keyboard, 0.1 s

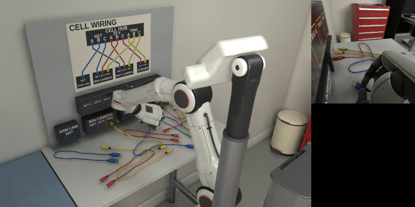R -19 750 1196, -5 86 51, 100 0 9, 1, tips 24 51 154, 26 82 156, 9 64 89, -14 61 80, -31 60 72. Base. Camera 772, 1 47 88, 100 -1 0

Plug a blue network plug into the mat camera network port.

> r6 x1
